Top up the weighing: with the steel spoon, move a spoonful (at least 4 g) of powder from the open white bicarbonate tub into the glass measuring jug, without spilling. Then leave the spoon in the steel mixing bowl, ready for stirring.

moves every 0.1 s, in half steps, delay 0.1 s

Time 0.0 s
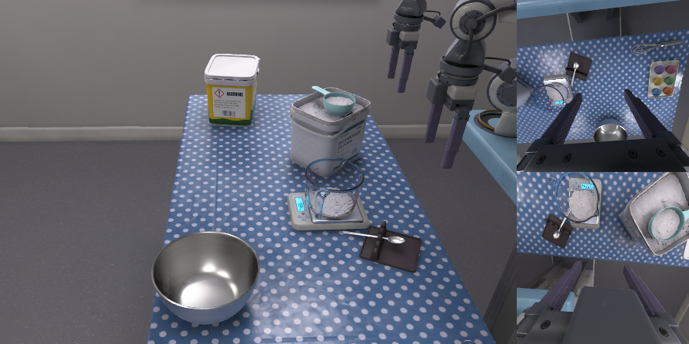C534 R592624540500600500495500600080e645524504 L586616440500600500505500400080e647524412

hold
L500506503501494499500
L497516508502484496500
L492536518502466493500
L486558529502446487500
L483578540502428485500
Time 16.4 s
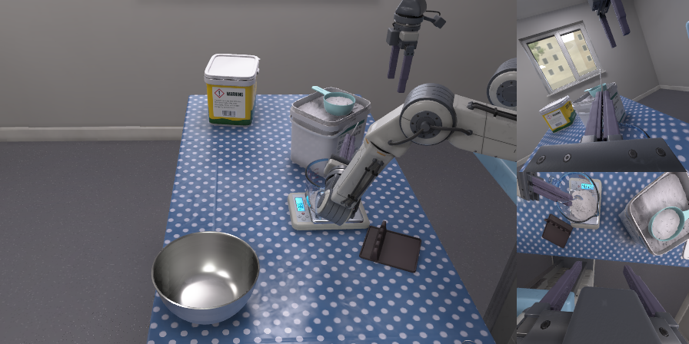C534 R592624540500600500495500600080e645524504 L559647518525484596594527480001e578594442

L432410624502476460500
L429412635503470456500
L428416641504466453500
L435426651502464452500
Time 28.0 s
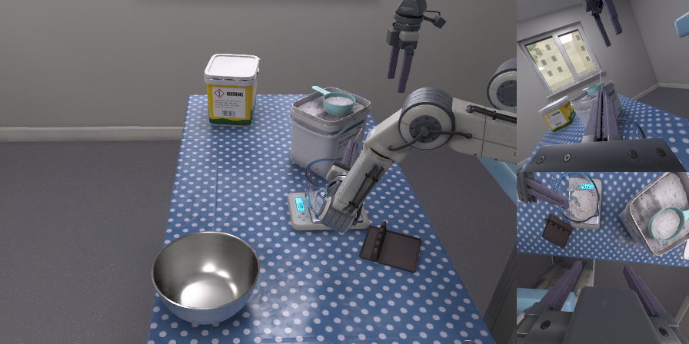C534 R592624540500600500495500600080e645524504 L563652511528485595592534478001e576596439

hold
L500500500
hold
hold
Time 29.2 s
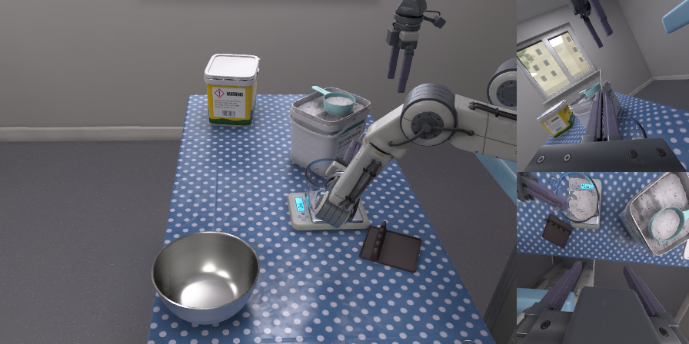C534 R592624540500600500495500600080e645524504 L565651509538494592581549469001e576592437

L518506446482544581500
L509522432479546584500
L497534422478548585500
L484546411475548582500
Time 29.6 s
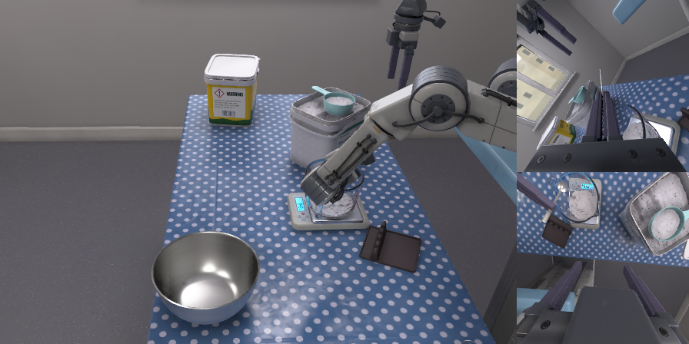C534 R592624540500600500495500600080e645524504 L567652502554519582549572451001e577585435

L472554404472548582500
L458560395471550581500
L443562387469552579500
L429562381467554576500
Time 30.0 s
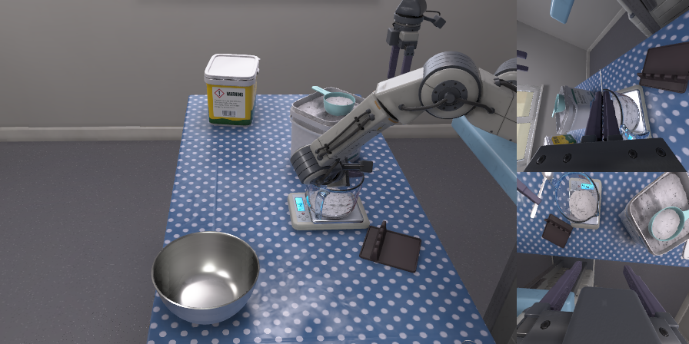C534 R592624540500600500495500600080e645524504 L563661487556554562501575434001e579577432

L417560376465554575500
L403556372463554575500
L390550370461556573500
L376544370459558570500
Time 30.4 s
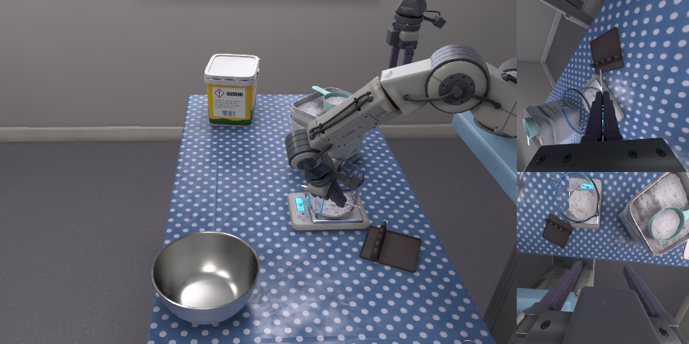C534 R592624540500600500495500600080e645524504 L548671465539586532449549430001e580573429

L364536372457560569500
L354528376457560566500
L348520381456562564500
L342514389453562562500
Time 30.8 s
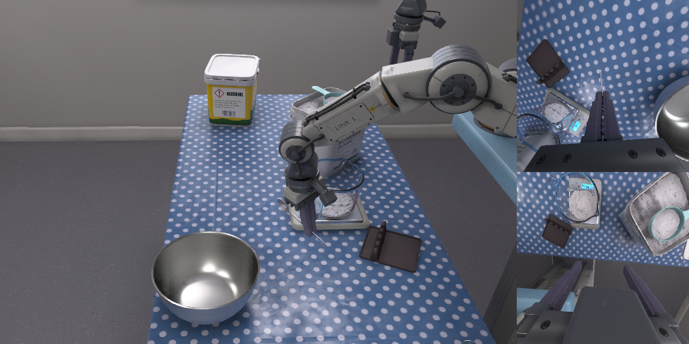C534 R592624540500600500495500600080e645524504 L526676446511599503417511445001e579574428

L339510395452564560500
L337508407452566557500
L337510416452568554500
L342518430452572552500
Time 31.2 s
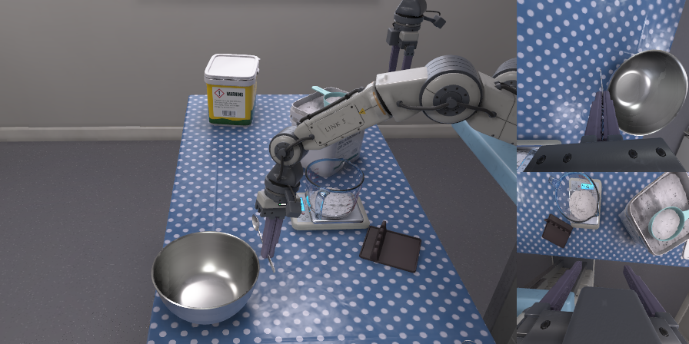C534 R592624540500600500495500600080e645524504 L504677432481597483406477474001e578578428

L351532441454574547500
L369554457457574542500
L390576471463568534500
L416590482472554523500
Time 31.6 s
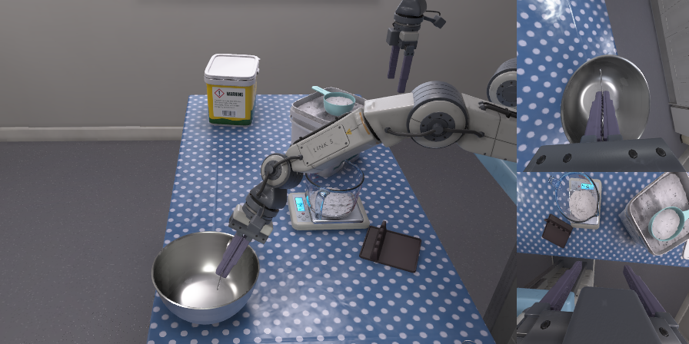C534 R592624540500600500495500600080e645524504 L479684423447581475415452523001e573592426

L441594486482536513500
L462582491491520508500
L476566492
L485546495
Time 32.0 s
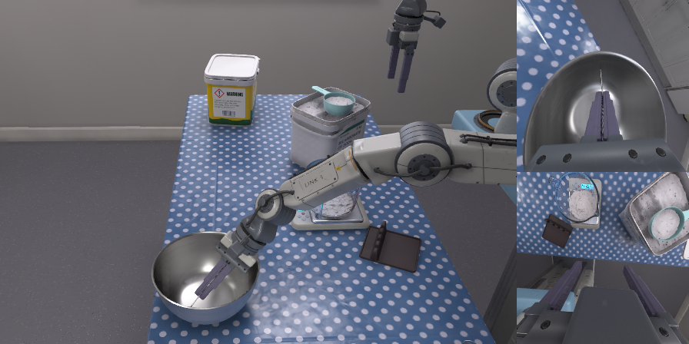C534 R592624540500600500495500600080e645524504 L471695421439576478423450540001e571606424

L490530495
hold
hold
hold
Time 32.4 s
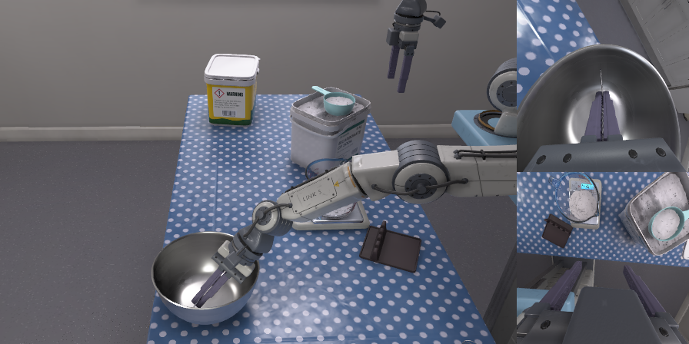C534 R592624540500600500495500600080e645524504 L470700421438575478424449540001e572615424

hold
hold
hold
hold
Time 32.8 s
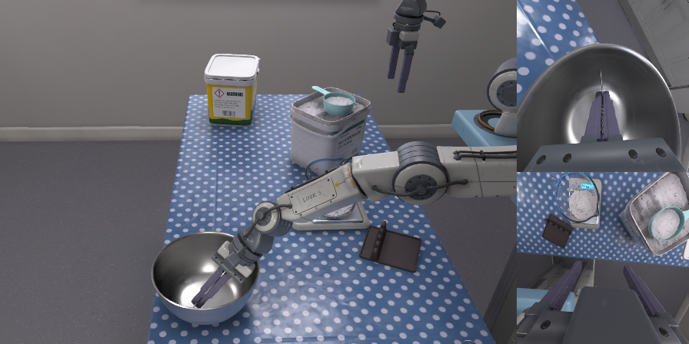C534 R592624540500600500495500600080e645524504 L470700421438575478424449540001e572616424

hold
hold
hold
hold
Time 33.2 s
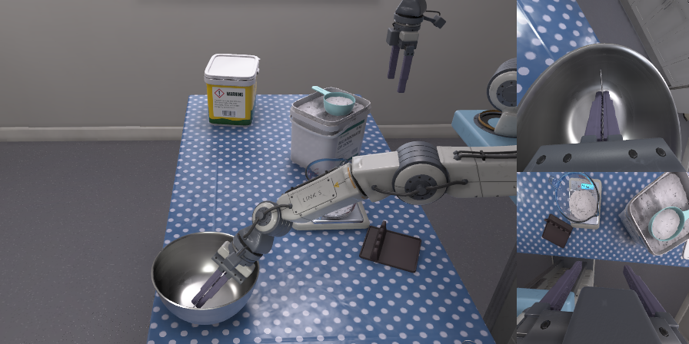C534 R592624540500600500495500600080e645524504 L470700421438575478424449540001e572616424

hold
hold
hold
hold
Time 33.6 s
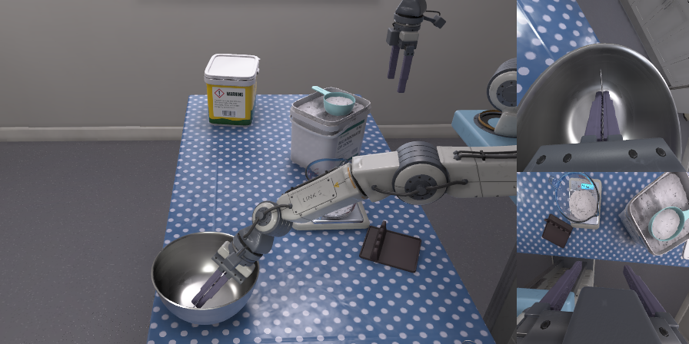C534 R592624540500600500495500600080e645524504 L470700421438575478424449540001e572616424

hold
hold
hold
hold
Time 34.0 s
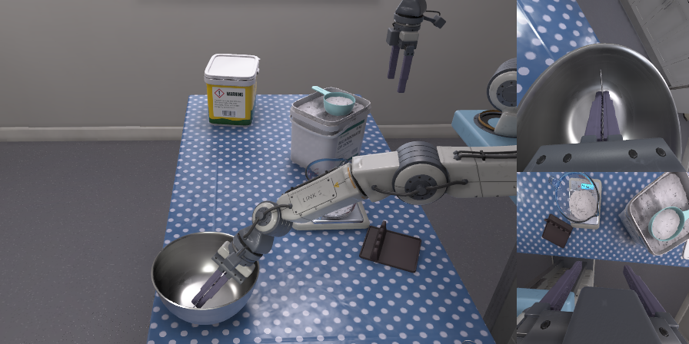C534 R592624540500600500495500600080e645524504 L470700421438575478424449540001e572616424

hold
hold
hold
hold
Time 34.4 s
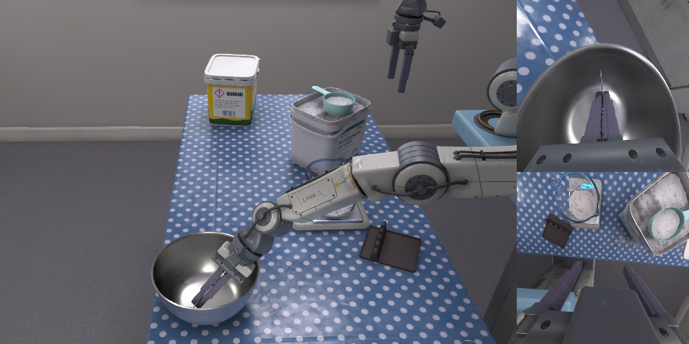C534 R592624540500600500495500600080e645524504 L470700421438575478424449540001e572616424

hold
hold
hold
hold
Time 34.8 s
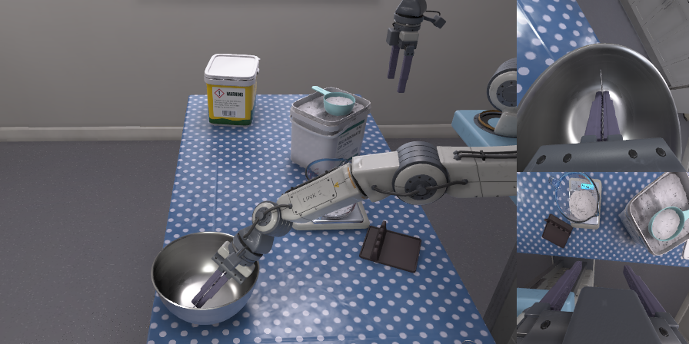C534 R592624540500600500495500600080e645524504 L470700421438575478424449540001e572616424

hold
hold
hold
hold
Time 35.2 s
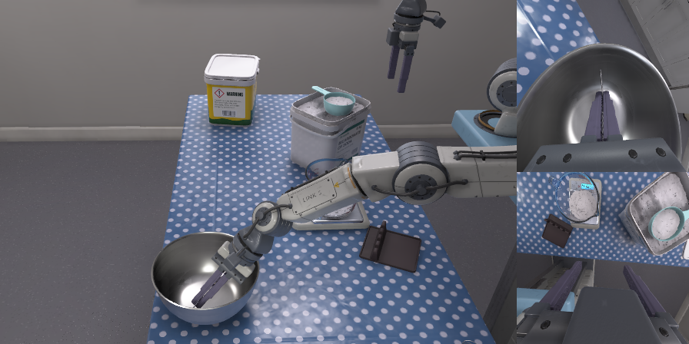C534 R592624540500600500495500600080e645524504 L470700421438575478424449540001e572616424

hold
hold
L500500500500500500513
hold
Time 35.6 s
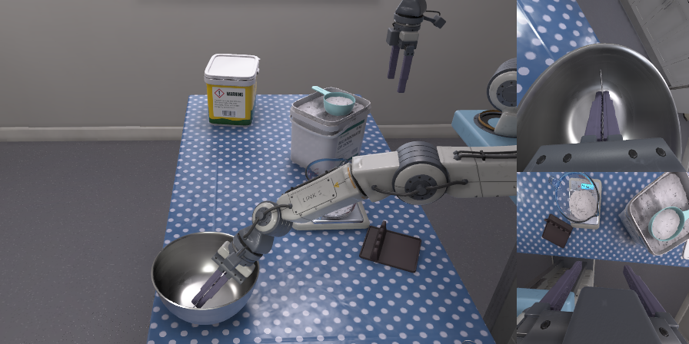C534 R592624540500600500495500600080e645524504 L470700421438575478424449540001e572616424

hold
hold
L501498501
L507490502
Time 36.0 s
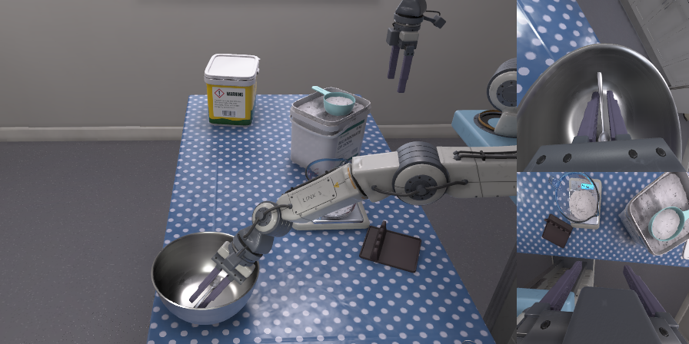C534 R592624540500600500495500600080e645524504 L470700421438575478424449540014e572616424

L511478503
L510454505501500501500
L500430503503502506526
L475404493505504514500
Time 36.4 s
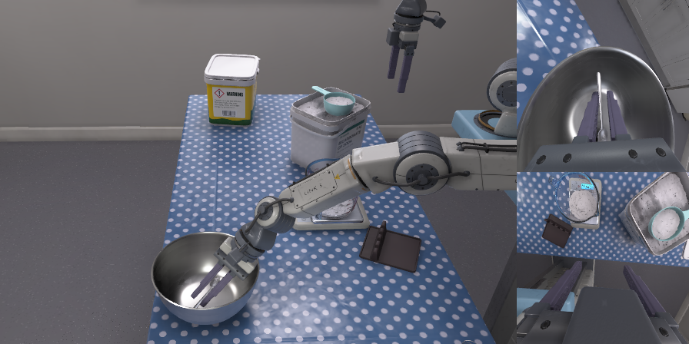C534 R592624540500600500495500600080e645524504 L471695421437575479424448540016e571607424

L447384483508506520500
L428372474509508527500
L419368471509508530500
L429382473507508529500
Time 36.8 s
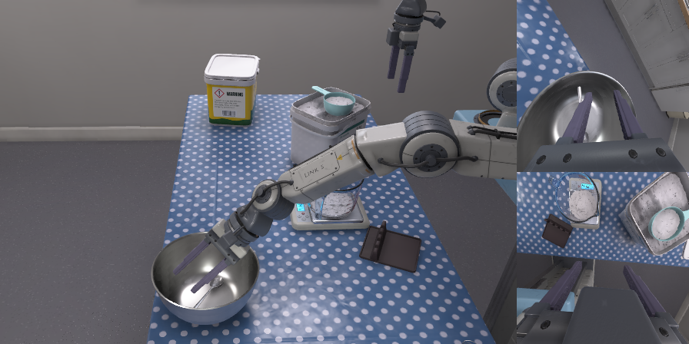C534 R592624540500600500495500600080e645524504 L462677418428567484433438540040e571598420

L442404477507508523500
L462436486504506516500
hold
hold
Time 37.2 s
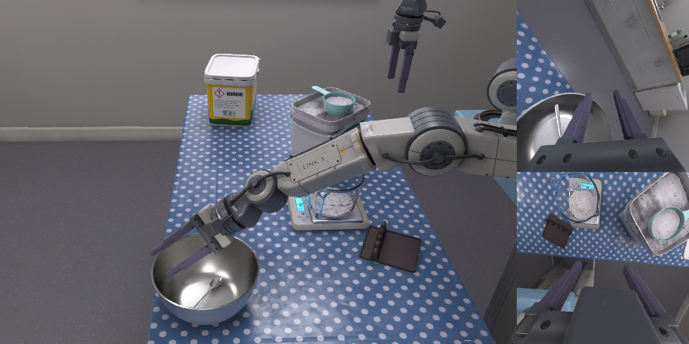C534 R592624540500600500495500600080e645524504 L454664416421560489441430541040e571595417

hold
hold
hold
hold
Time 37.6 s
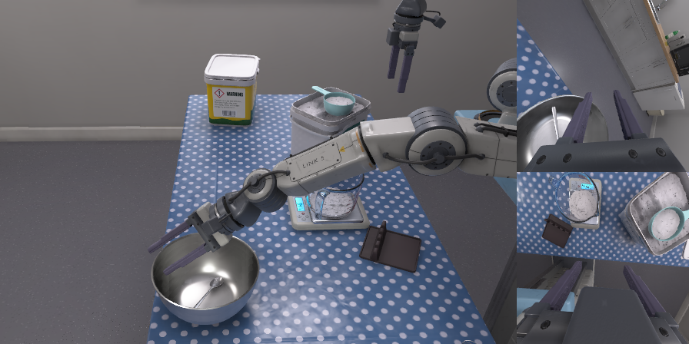C534 R592624540500600500495500600080e645524504 L454664415420559489442430541040e571595417

hold
hold
hold
hold
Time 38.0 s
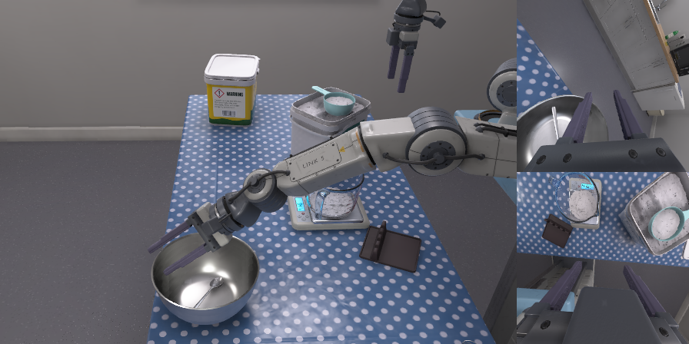C534 R592624540500600500495500600080e645524504 L454664415420559489442430541040e571595417

hold
hold
hold
hold
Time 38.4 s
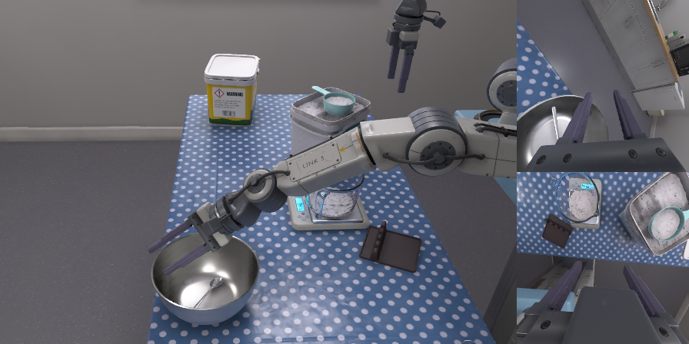C534 R592624540500600500495500600080e645524504 L454664415420559489442430541040e571595417

done
